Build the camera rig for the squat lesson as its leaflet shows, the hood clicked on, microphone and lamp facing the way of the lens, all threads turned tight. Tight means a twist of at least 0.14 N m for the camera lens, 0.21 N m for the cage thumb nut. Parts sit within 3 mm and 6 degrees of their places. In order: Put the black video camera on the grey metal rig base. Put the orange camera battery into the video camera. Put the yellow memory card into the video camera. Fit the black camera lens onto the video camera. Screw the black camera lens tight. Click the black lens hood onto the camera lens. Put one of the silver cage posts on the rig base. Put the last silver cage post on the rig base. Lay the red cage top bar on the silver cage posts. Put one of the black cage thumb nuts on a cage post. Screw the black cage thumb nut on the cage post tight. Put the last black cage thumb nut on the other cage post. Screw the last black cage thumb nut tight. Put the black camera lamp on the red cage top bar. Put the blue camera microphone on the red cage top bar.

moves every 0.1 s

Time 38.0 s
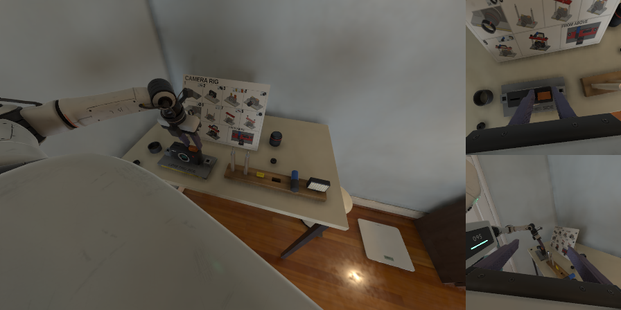C548 R587541279423507564562534571128e607582187 L461612367509596527595500468046e390548311 E538548

L499471497500497500503
L498466498502492500500
L497464499503486500500
L497466500503484500500
L497470500503484500500
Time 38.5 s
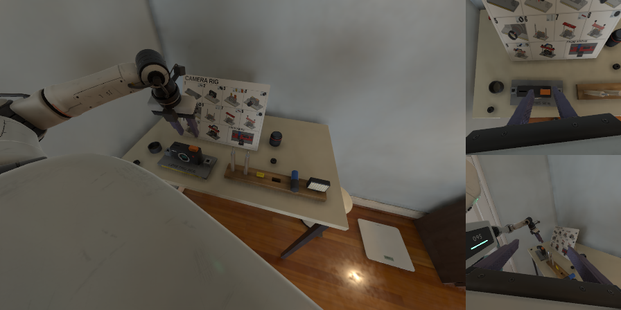C548 R587541279423507564562534571128e607582187 L460594366504595532599500486049e391545313 E538548

L498477500502487500500
L498484500501491500500
L499492501501496500500
hold
L500500500
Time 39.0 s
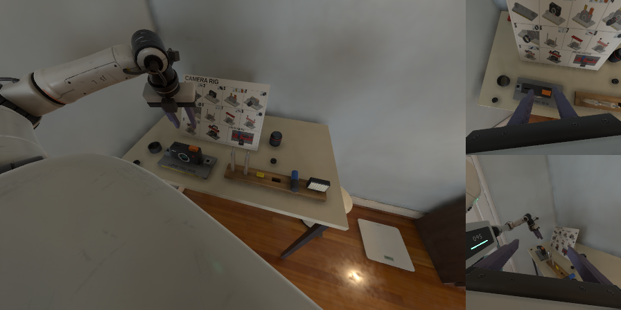C548 R587541279423507564562534571128e607582187 L459587366500594535600500500049e391540315 E538548

hold
B500500499
B498500494
B495500483
B492500470
B489500459
